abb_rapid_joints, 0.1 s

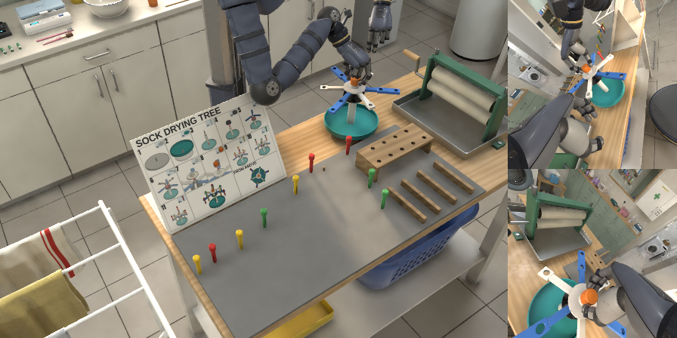R joints 24 23 -61 124 -3 -103 71, 407 -61 1062, 0 0 -100, 99 -17 0, 28, tips 15 24 124, 24 66 125, 6 67 125, -10 43 56, -22 41 51. L joints 21 49 -39 115 74 -66 -38, 404 159 1061, 0 0 -100, -20 98 0, 35, tips 15 -22 124, 23 -72 125, 6 -72 125, -10 -40 66, -21 -39 60. Torso joints 937. Base. Camera 685 -1386 1984, -32 63 -71, 91 41 -5
T_ROB_R: MoveAbsJ [23.8,22.7,-61.1,124.0,-3.2,-103.1,70.7], vmax, fine, tool0;
T_ROB_R: g_MoveTo 27.7;
T_ROB_R: Set_thumb [14.6,23.9,124.1];
T_ROB_R: Set_index [23.9,66.5,125.4];
T_ROB_R: Set_middle [5.9,66.7,125.3];
T_ROB_R: Set_ring [-9.8,43.0,56.1];
T_ROB_R: Set_little [-21.7,41.3,50.9];
T_ROB_L: MoveAbsJ [21.0,49.5,-38.5,115.2,73.6,-66.3,-38.1], vmax, fine, tool0;
T_ROB_L: g_MoveTo 35.1;
T_ROB_L: Set_thumb [14.8,-21.7,124.2];
T_ROB_L: Set_index [23.4,-71.6,125.4];
T_ROB_L: Set_middle [5.8,-72.0,125.3];
T_ROB_L: Set_ring [-9.8,-40.0,65.8];
T_ROB_L: Set_little [-21.1,-38.8,59.7];
Set_torso [936.8];
Set_base [0.0,0.0,0.0];

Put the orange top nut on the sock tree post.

T_ROB_R: MoveAbsJ [27.1,32.0,-62.0,126.6,9.4,-86.9,56.8], vmax, fine, tool0;
T_ROB_R: g_MoveTo 36.7;
T_ROB_R: Set_thumb [14.6,19.3,124.1];
T_ROB_R: Set_index [23.9,71.9,125.4];
T_ROB_R: Set_middle [5.9,72.6,125.3];
T_ROB_R: Set_ring [-9.9,43.1,57.6];
T_ROB_R: Set_little [-21.1,40.9,51.7];
T_ROB_L: MoveAbsJ [21.2,49.4,-38.5,115.4,73.6,-66.4,-37.9], vmax, fine, tool0;
T_ROB_L: Set_thumb [14.5,-21.4,124.2];
T_ROB_L: Set_index [23.4,-71.8,125.4];
T_ROB_L: Set_ring [-9.8,-40.0,65.6];
T_ROB_L: Set_little [-20.9,-38.7,59.8];
Set_torso [935.7];
